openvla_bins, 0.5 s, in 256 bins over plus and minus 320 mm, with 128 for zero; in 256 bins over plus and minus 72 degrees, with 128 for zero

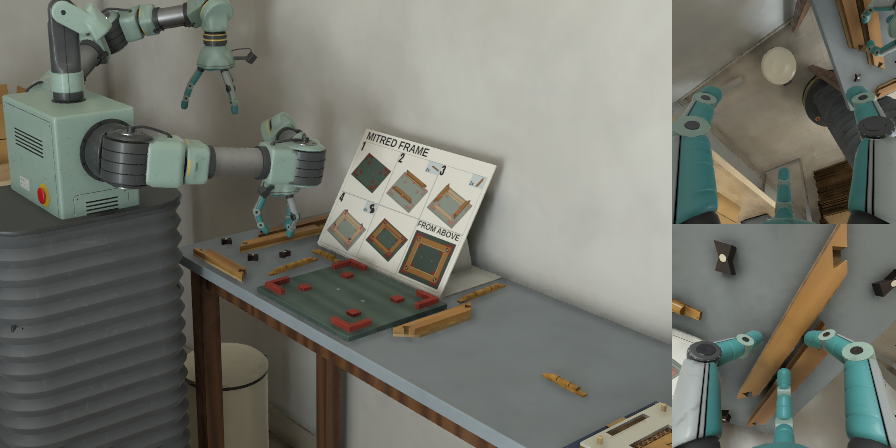R -133 9 2398, -1 95 32, -60 -26 76, 54, tips 0 -36 146, 30 17 147, -30 17 147. L -302 -307 2524, -1 95 32, 61 26 -75, 142, tips 0 82 147, 71 -41 147, -71 -41 147. Base. Camera 816, 1 -95 -32

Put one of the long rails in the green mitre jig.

129 131 128 128 128 128 99 128 128 128 128 128 128 128 128 128 128 128 128 128 128 128 255 128 128 128 128 128 128 128 128 128 128 128 128
